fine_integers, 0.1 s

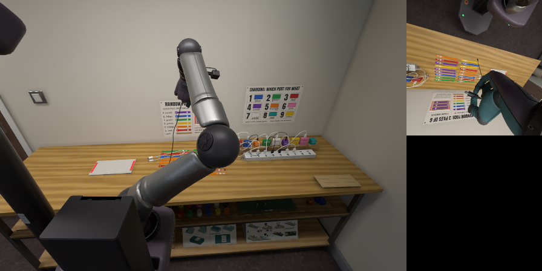R 459 -168 541, 86 -15 -49, -40 40 -82, 0, tips 18 36 106, 19 57 107, 7 45 63, -10 44 55, -22 42 51. Base. Camera -324 -220 823, 85 1 -52, 1 -100 0
45891,-16753,54066,-11155,18993,-8369,41,1750,3553,10550,1857,5655,10710,657,4533,6266,-990,4388,5538,-2188,4178,5051,0,0,0

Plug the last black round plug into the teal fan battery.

45962,-16842,54035,-11148,18997,-8345,0,1811,4206,10249,1958,4932,10247,659,4533,6278,-1001,4414,5512,-2148,4179,5058,449,-4450,0
